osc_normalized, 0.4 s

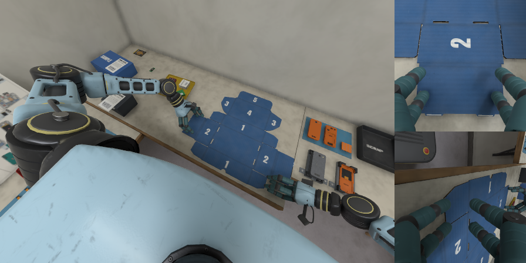R 290 -204 38, 0 77 -64, 0 64 77, 24, tips 19 -20 131, 19 20 131, -19 20 131, -19 -20 131. L 399 206 27, 0 -57 -82, -100 0 0, 90, tips 19 53 131, 19 -53 131, -19 -53 131, -19 53 131. Base. Head 29 63. Camera 104 28 600, 40 22 -89, 48 -88 0

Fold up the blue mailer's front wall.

[0.000, 0.000, 0.000, 0.000, 0.000, 0.000, 0.57, 0.000, 0.000, 0.000, 0.000, 0.000, 0.000, 0.000, 0.000, 0.000, 0.000, 0.000, 0.000, 0.001, -0.002, -0.001, 0.000, 0.000, 0.000, -0.62, 0.000, 0.000, 0.000, 0.000, 0.000, 0.000, 0.000, -0.007, 0.007, 0.000, 0.002, 0.009, 0.000, 0.000, 0.000, 0.000, 0.000]
